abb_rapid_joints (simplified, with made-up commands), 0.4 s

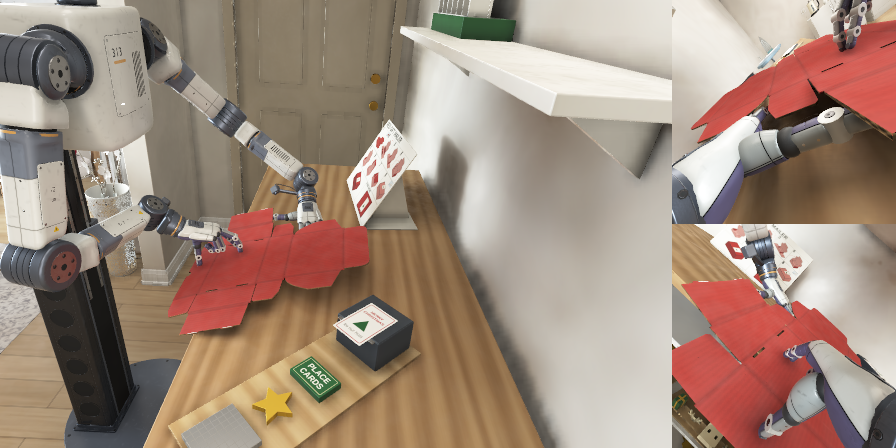R joints -4 15 -77 100 -56 -65 78, 267 75 828, 32 9 -94, 91 24 33, 96, tips 16 -12 123, 24 106 124, 7 108 125, -10 40 66, -21 39 60. L joints 33 38 -61 57 124 -52 -106, 501 208 794, 7 -27 -96, -14 95 -28, 96, tips 122 0 32, 27 -143 97, 4 -153 102, -11 -107 102, -33 -106 94. Torso joints 856. Camera 574 -954 1485, 2 89 -46, 100 1 6
T_ROB_R: MoveAbsJ [-4.4,14.5,-77.3,100.4,-55.6,-65.0,78.4], v10, fine, tool0;
T_ROB_R: g_MoveTo 96.0;
T_ROB_R: Set_thumb [15.7,-11.9,123.1];
T_ROB_R: Set_index [23.8,106.3,124.1];
T_ROB_R: Set_middle [7.4,107.6,124.9];
T_ROB_R: Set_ring [-9.8,40.2,66.3];
T_ROB_R: Set_little [-21.5,38.5,59.8];
T_ROB_L: MoveAbsJ [32.9,38.2,-61.4,56.8,124.2,-52.2,-106.0], v10, fine, tool0;
T_ROB_L: g_MoveTo 96.0;
T_ROB_L: Set_thumb [121.8,-0.3,31.8];
T_ROB_L: Set_index [26.6,-143.3,96.7];
T_ROB_L: Set_middle [4.3,-153.0,101.9];
T_ROB_L: Set_ring [-11.3,-107.0,102.4];
T_ROB_L: Set_little [-33.3,-105.9,94.4];
Set_torso [856.4];

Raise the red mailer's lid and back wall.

T_ROB_R: MoveAbsJ [-3.1,12.1,-71.4,108.7,-32.5,-76.4,61.7], v100, fine, tool0;
T_ROB_R: Set_thumb [15.9,-11.6,123.1];
T_ROB_R: Set_index [23.7,106.4,124.3];
T_ROB_R: Set_middle [5.6,104.4,126.2];
T_ROB_R: Set_ring [-9.8,40.2,66.1];
T_ROB_R: Set_little [-21.3,38.5,59.8];
T_ROB_L: MoveAbsJ [34.1,36.9,-63.3,55.2,122.3,-52.3,-103.9], v20, fine, tool0;
T_ROB_L: Set_thumb [122.3,-1.8,25.8];
T_ROB_L: Set_index [26.7,-143.8,96.6];
T_ROB_L: Set_middle [4.3,-153.0,102.0];
T_ROB_L: Set_ring [-19.7,-100.5,109.4];
T_ROB_L: Set_little [-35.3,-114.2,91.7];
